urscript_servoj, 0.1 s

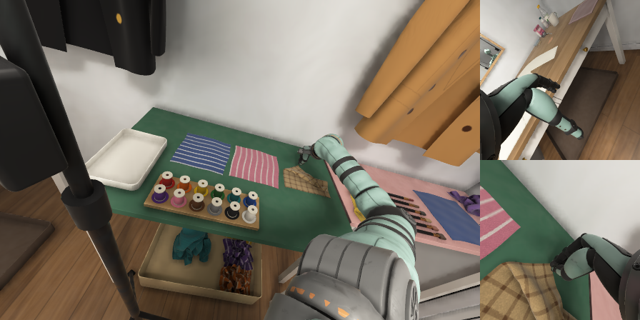R joints -25 62 51 77 70 -65 47, 258 -812 38, 1 -7 -100, 45 -89 7, 0, tips 11 33 102, 17 36 103, 5 37 103. L joints 90 63 -56 94 87 -97 90, 667 219 168, 0 0 -100, -99 -16 0, 81, tips 13 10 103, 18 -89 104, 3 -89 105. Torso joints 112. Base. Head -55 30. Camera 211 -76 499, 31 -71 -63, -78 -57 26
servoj([-0.4448, 1.0860, 0.8877, 1.3492, 1.2237, -1.1390, 0.8190]) # right
rq_move(255) # right
set_thumb([0.011, 0.033, 0.102]) # right
set_index([0.017, 0.036, 0.103]) # right
set_middle([0.005, 0.037, 0.103]) # right
servoj([1.5741, 1.0987, -0.9708, 1.6478, 1.5251, -1.6922, 1.5689]) # left
rq_move(0) # left
set_thumb([0.013, 0.010, 0.103]) # left
set_index([0.018, -0.089, 0.104]) # left
set_middle([0.003, -0.089, 0.105]) # left
set_torso([0.112])
set_base([0.000, 0.000, 0.0000])
set_head([-0.9609, 0.5225])

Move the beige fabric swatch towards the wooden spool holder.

servoj([-0.4452, 1.0860, 0.8869, 1.3512, 1.2218, -1.1422, 0.8269]) # right
set_thumb([0.014, 0.044, 0.097]) # right
set_index([0.017, 0.031, 0.100]) # right
set_middle([0.003, 0.037, 0.102]) # right
set_base([0.000, 0.000, 0.0003])
